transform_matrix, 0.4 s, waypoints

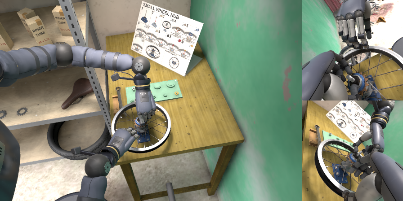R 404 165 115, 18 29 -94, 50 80 34, 40, tips 15 20 124, 21 75 125, 4 74 126, -12 75 122, -27 77 109. L 476 261 113, -14 -3 -99, -6 100 -2, 13, tips 17 -27 106, 17 -66 108, 7 -44 68, -10 -41 60, -22 -39 55. Base. Camera 475 -289 897, 6 63 -77, 98 -17 -6
right matrix: -0.846 0.502 0.179 0.404 0.533 0.795 0.289 0.165 0.003 0.340 -0.940 0.115; gripper: 0.040; thumb: 0.015 0.020 0.124; index: 0.021 0.075 0.125; middle: 0.004 0.074 0.126; ring: -0.012 0.075 0.122; little: -0.027 0.077 0.109
left matrix: -0.988 -0.055 -0.143 0.476 -0.052 0.998 -0.029 0.261 0.144 -0.021 -0.989 0.113; gripper: 0.013; thumb: 0.017 -0.027 0.106; index: 0.017 -0.066 0.108; middle: 0.007 -0.044 0.068; ring: -0.010 -0.041 0.060; little: -0.022 -0.039 0.055
base: 0.000 0.000 0.000

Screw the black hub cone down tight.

right matrix: -0.846 0.502 0.180 0.404 0.533 0.795 0.289 0.165 0.002 0.341 -0.940 0.115; thumb: 0.015 0.019 0.124; middle: 0.004 0.074 0.125; ring: -0.012 0.074 0.121
left matrix: -0.688 -0.721 -0.082 0.477 -0.712 0.693 -0.115 0.262 0.140 -0.021 -0.990 0.113; gripper: 0.012; thumb: 0.017 -0.028 0.106; index: 0.017 -0.067 0.108; middle: 0.007 -0.044 0.074; ring: -0.010 -0.041 0.063; little: -0.021 -0.039 0.057
